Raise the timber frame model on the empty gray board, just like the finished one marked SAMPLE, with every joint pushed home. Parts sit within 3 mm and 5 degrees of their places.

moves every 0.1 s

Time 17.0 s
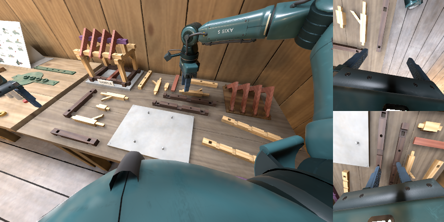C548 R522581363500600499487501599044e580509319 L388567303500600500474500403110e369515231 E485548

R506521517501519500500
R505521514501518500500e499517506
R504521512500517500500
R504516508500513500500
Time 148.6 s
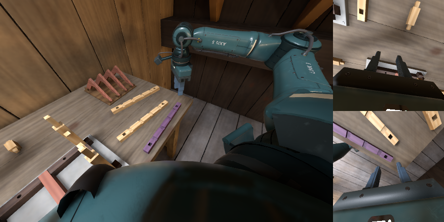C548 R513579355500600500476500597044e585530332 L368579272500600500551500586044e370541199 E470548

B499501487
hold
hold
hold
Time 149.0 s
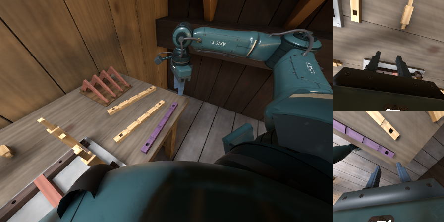C548 R513579355500600500476500597044e585530332 L368579272500600500551500586044e370541199 E470548

hold
hold
E507500
E528500
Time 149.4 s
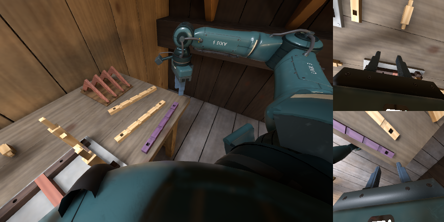C548 R515579354500600500477500597044e587529331 L368579274500600500552500585044e370541201 E471548

E560500
E594500
E621500
E637500
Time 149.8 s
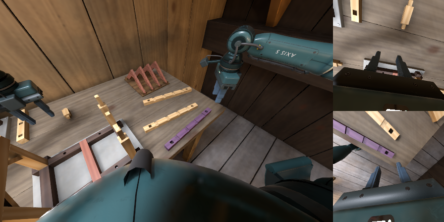C548 R562579339500600500517500599044e618529289 L395579322500600500581500558044e368541254 E494548

E640500
E629500
E606500
E572500
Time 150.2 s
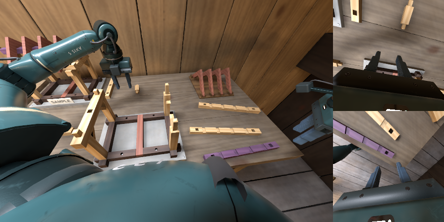C548 R608579292500600500565500576044e631529220 L456579363500600500600500509044e398541318 E525548

hold
hold
hold
hold
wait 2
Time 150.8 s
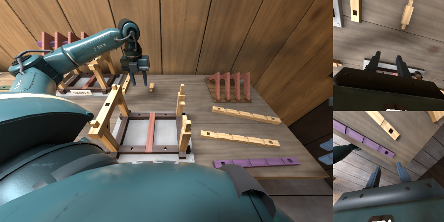C548 R613579282500600499572500570044e629530208 L468579366500600500600500500044e407541327 E530548

hold
L497500505501500500500
L493501512502500500500
L484503524504500500500
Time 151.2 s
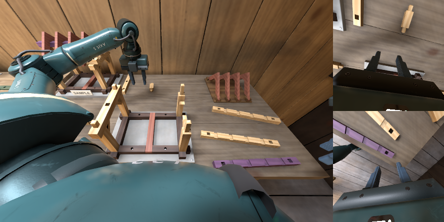C548 R613579282500600500572500570044e629529208 L466580370500600502600500499044e406541327 E530548

L476505536506500500500
L470507542508500500500
L466509544509500500500
L463512543509500500500
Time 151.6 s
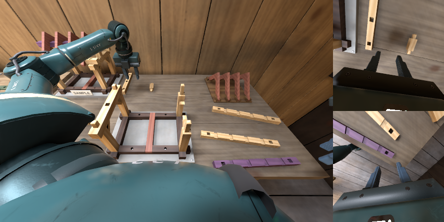C548 R613579282500600500572500570044e629530208 L455582386500599512600500499044e404542326 E530548

L462514542509500500500
L463515537508500500500
L467515531507500500500
L476512522506500500500
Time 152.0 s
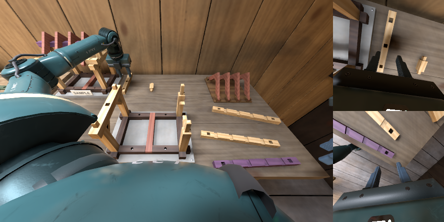C548 R613579282500600500572500570044e629530208 L438589403501597523600499499044e403543324 E530548

L485507513504500501500
L493503505
L498501501501500500500
hold
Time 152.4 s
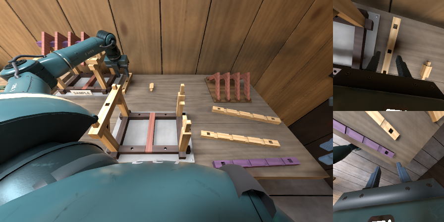C548 R613579282500600500572500570044e629530208 L435591405500597526600500499044e403543324 E530548

hold
L503509502
L504519505
L503527507
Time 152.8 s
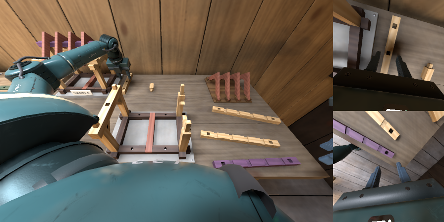C548 R613579282500600500572500570044e629530208 L437595406500597526600500499044e404544325 E530548

L502528508
L501523506
L500515504500500500460
L500508502500500500460
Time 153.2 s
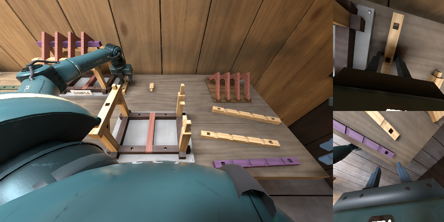C548 R613579282500600500572500570044e629529208 L437605409500597525600500499037e406547326 E530548

L500504501500500500460
L500501501500500500467
L500500500
hold
hold
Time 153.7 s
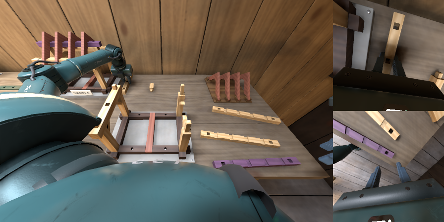C548 R613579282500600499572500570044e629530208 L437605409501597526600500499023e407548327 E530548

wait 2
L500495500
L500490500
L502483498
L506479493
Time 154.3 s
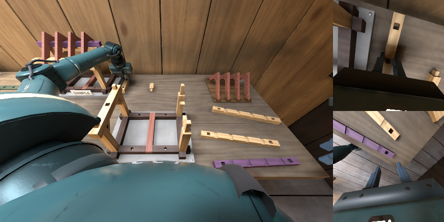C548 R613579282500600499572500570044e629529208 L437601409500597526600500499023e406547326 E530548

L513476485
L519474477
L524474471
L528475467
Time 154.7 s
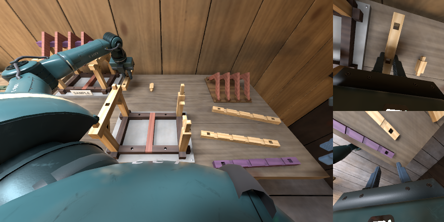C548 R613579282500600499572500570044e629529208 L445590399500597526600500499023e402543324 E530548

L529476465
L530476464e497493498
L531477463e500492501
L531478463
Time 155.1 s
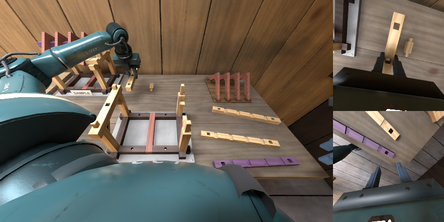C548 R613579282500600499572500570044e629530208 L458580384500596526600500499023e401540322 E530548

L531479463
L532479463
L532480463
L532480463
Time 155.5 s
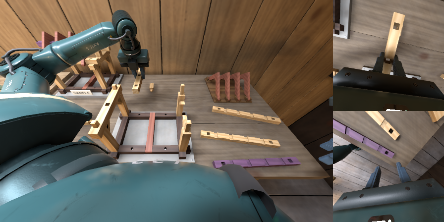C548 R613579282500600499572500570044e629529208 L471571368500596526600500499023e404539326 E530548

L532480462
L532480462e523491517
Re500500500 L532481462e524481515
L532481462e527473514
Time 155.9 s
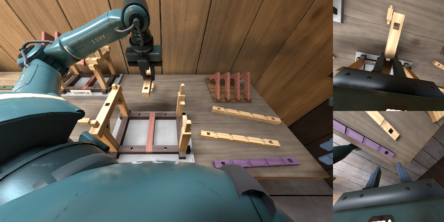C548 R613579282500600499572500570044e629529208 L484562352500596526600500499023e414535332 E530548

L532482462e529468512
L532482462e530463509
L532483461e532461506
L532484461e533458502
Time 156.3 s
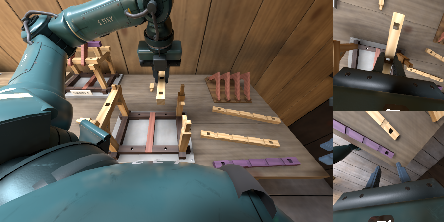C548 R613579282500600499572500570044e629529208 L498554335500596526600500499023e427520336 E530548

L532486462e536460499
L532488463e540469499
L528493467
L522497474
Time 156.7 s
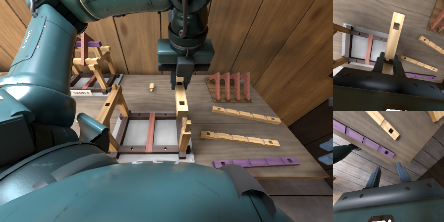C548 R613579282500600499572500570044e629530208 L511550319500597526600500499023e443506336 E530548

L514501483
L508504491500500500500
L504504496
hold
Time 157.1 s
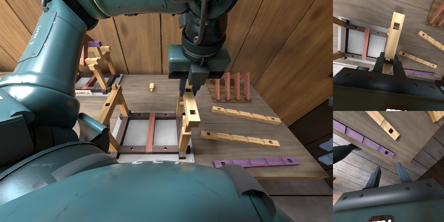C548 R613579282500600499572500570044e629530208 L515551314500597526600500499023e450505336 E530548

hold
hold
L498504501
L497508501
L498512501
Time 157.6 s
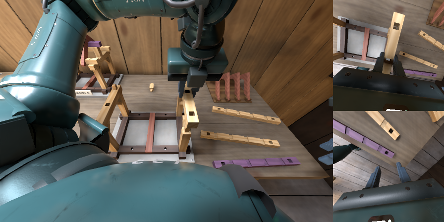C548 R613579282500600500572500570044e629530208 L514553314500597526600500499023e449506336 E530548

L499515501
L499517500
L499517500
L500517500
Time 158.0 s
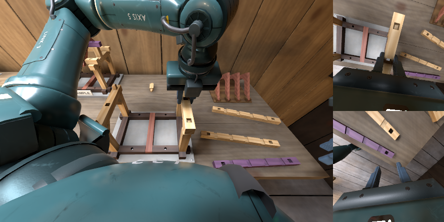C548 R613579282500600500572500570044e629530208 L514559314500597526600500499023e449509338 E530548

L500516500
L500513500
L500509500
L500505500
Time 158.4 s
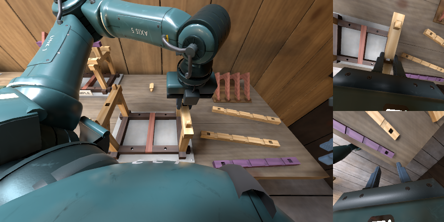C548 R613579282500600499572500570044e629529208 L514565314500597526600500499023e449512339 E530548

hold
hold
L500502500500500500515
L500501500
hold
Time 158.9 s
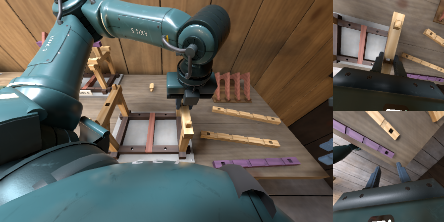C548 R613579282500600499572500570044e629530208 L514565314500597526600500499032e449512339 E530548

L500499500
hold
hold
hold
hold
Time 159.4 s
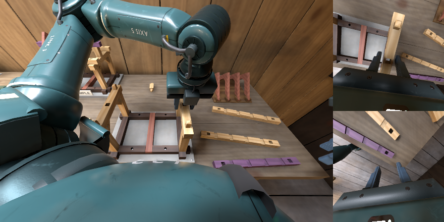C548 R613579282500600500572500570044e629530208 L514565314501597526600500499038e449512339 E530548

L500495500
L500488499
L500478497
L499472497
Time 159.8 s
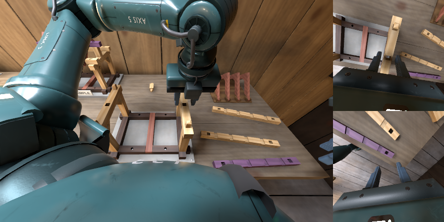C548 R613579282500600499572500570044e629530208 L514558314501597526600500499038e449509338 E530548

L495474505501500500500
L490481515502500500506
L484488529503499500500e472495494
L480494539504499500500e464496492
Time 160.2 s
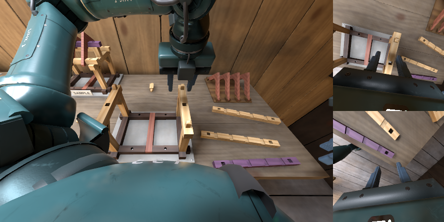C548 R613579282500600500572500570044e629530208 L510551320500596529600500500044e442506336 E530548

L476500545505500500500e462507494
L474505548506500500500e464516496
L474509550506499501500e467519496
L474511550506499501500e470519495
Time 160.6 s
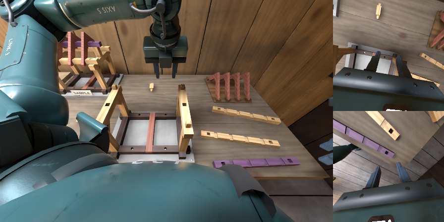C548 R613579282500600500572500570044e629529208 L498553343500593537600500500044e426511334 E530548

L475515549506499500500e472520494
L476518548506499500500
L477521546506499500500
L478525545507499500500
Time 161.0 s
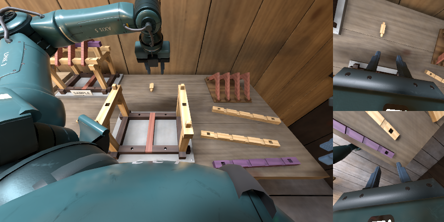C548 R613579282500600500572500570044e629530208 L488561364499590544600500502044e415520331 E530548

L480529543506499500500
L481533541506499500500
L484537537506500500500
L486542533506500501500
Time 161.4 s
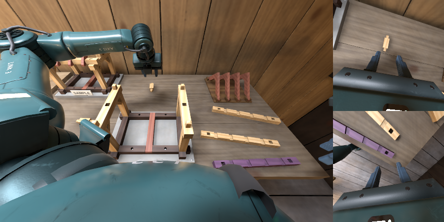C548 R613579282500600500572500570044e629530208 L480576381499586551600500502044e410527329 E530548

L490544526506500500500
L494541519506499500500
L498530511
L500519505502500499500
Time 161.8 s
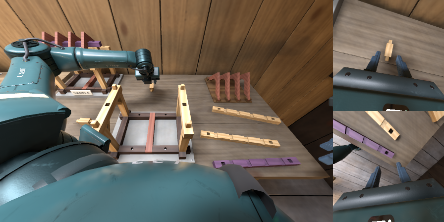C548 R613579282500600500572500570044e629529208 L478591388498582556600500503044e410533330 E530548

hold
L500502500
hold
hold
L501506504
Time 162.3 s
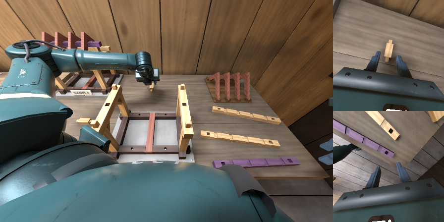C548 R613579282500600499572500570044e629530208 L478592388498582557600500503044e410534330 E530548

L501513509
L500520514500500501500
L500524516
L500522515
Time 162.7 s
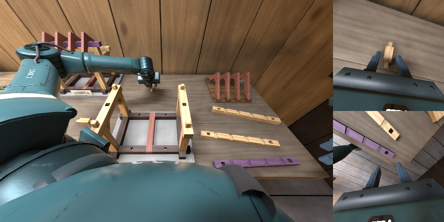C548 R613579282500600500572500570044e629530208 L478600394498582557600500503044e413536332 E530548

L500516511501500500460e506503504
L500508506501500500460e504499503
L500502502501500500461
L500500500
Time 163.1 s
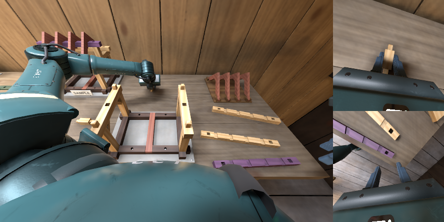C548 R613579282500600500572500570044e629530208 L478605397498582558600500503024e415537333 E530548

hold
hold
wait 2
L500496500
L501489499499500500500
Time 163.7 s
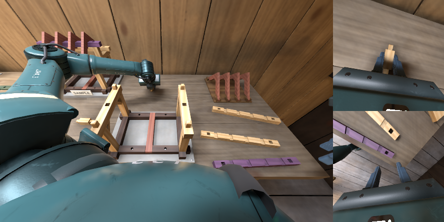C548 R613579282500600499572500570044e629529208 L478603397498582558600500503023e415537333 E530548

L502477496494500500500
L503467492490500500500
L506463485485500500500
L509464478483500500500
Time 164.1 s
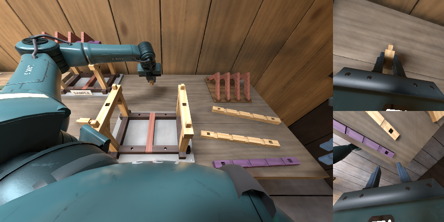C548 R613579282500600499572500570044e629530208 L480590392498590543600501503023e415532333 E530548

L512466474482501500500
L513466470481501500500
L514468467481500500500e512484504
L515470466481500500500e513485504
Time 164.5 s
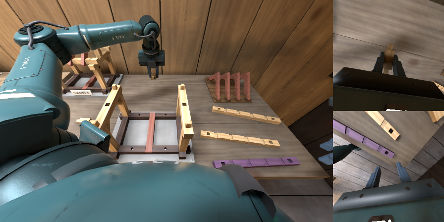C548 R613579282500600499572500570044e629530208 L485575379498598517600502502023e419526334 E530548

L516471465481500500500e516486505
L516472464481500500500
L516473463481500500500
L517474462481500500500
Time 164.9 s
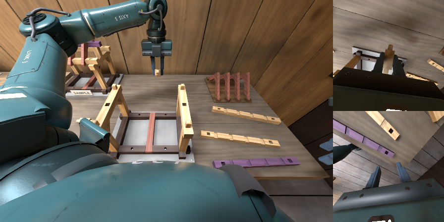C548 R613579282500600499572500570044e629529208 L492563363498599490600502501023e425521336 E530548

L517475462481500499500
L518475461481500499500
L517477461482500500500
L518478460482501500500
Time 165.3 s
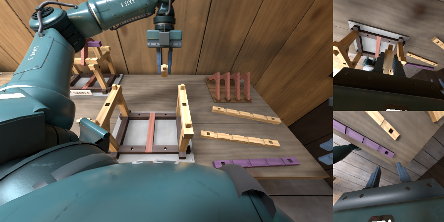C548 R613579282500600499572500570044e629529208 L499553346498593463600502500023e432519338 E530548

L519478459481501499500
L518480460481500499500
L519483458481500500500
L519487458481500500500e511499502
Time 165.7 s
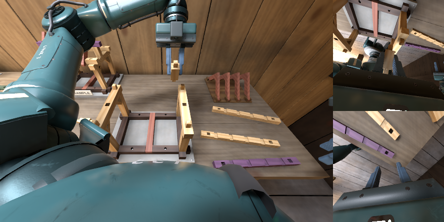C548 R613579282500600499572500570044e629529208 L507545328498579439600501499023e438518339 E530548

L518492461482500499500e508503502
L517497464484500499500
L514507472486500499500
L510514480488500500500
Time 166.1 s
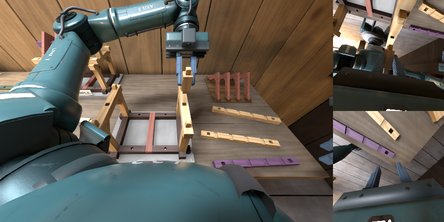C548 R613579282500600500572500570044e629529208 L514545314499563423600500498023e442521340 E530548

L505514488491499500500
L502511495494499499500
L500506499
L500503500
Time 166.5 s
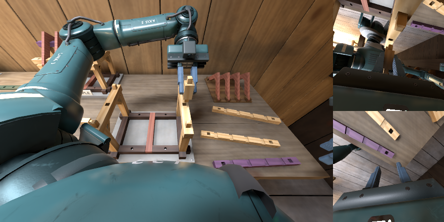C548 R613579282500600500572500570044e629529208 L515549311500557418600500499023e442525341 E530548

hold
hold
L499503501500501501500
L498506501
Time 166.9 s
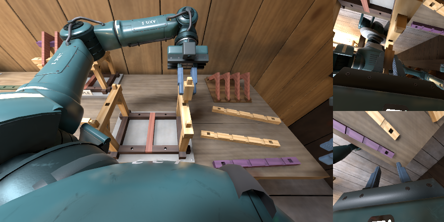C548 R613579282500600500572500570044e629529208 L514550312499557418600500498023e442526341 E530548

L499510501
L499512500
L499513500
L499513501501500501500
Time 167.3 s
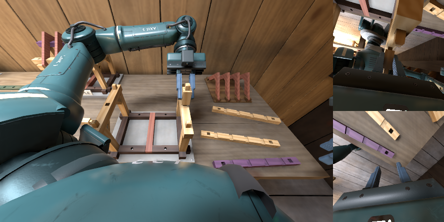C548 R613579282500600500572500570044e629529208 L514555312498557418600501498023e442528341 E530548

L500510500
L500507500
L500504500
hold
hold
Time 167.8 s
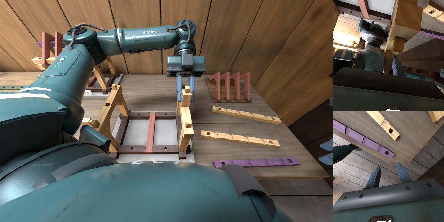C548 R613579282500600500572500570044e629529208 L514556312498557418600501498023e442529342 E530548

L500502500500500500515
L500501500
L500500500
hold
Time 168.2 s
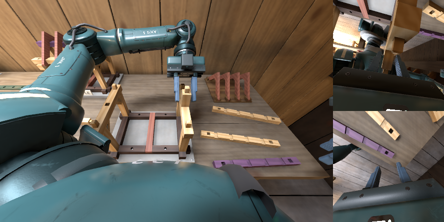C548 R613579282500600499572500570044e629529208 L514556312498557418600501498038e442529342 E530548

hold
hold
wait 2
L500495502
L500489505
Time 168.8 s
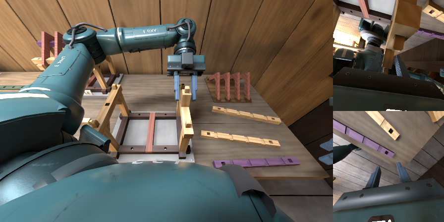C548 R613579282500600500572500570044e629529208 L514555312498557418600501498038e442528342 E530548

L500481510
L499476514501499501500
L493480518505498504500
L486488521509497508506
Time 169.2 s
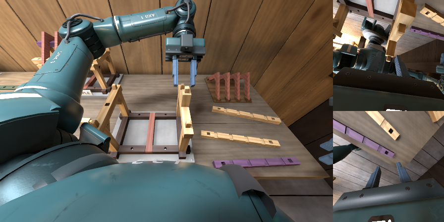C548 R613579282500600499572500570044e629529208 L513547318498560420600503500038e443524341 E530548

L479498524512495511500
L475503525513494511500
L473506526513494511500
L473508525513494511500e486491495
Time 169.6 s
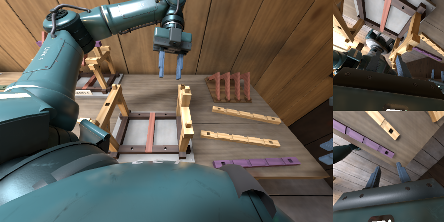C548 R613579282500600500572500570044e629529208 L501548330493575434597520512044e437520339 E530548

L472510525514494511500e483489493
L472510525514494510500e485485492
L473510525514493509500e484483490
L473511524514492509500e484482489
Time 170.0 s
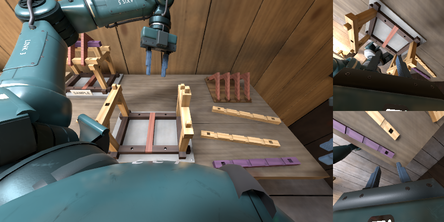C548 R613579282500600499572500570044e629529208 L491552340488584448592529525044e430514336 E530548

L472512524515492509500e485486490
L473512525515493508500e485494492
L472512525515492508500e484500493
L472512524515492507500e483502493
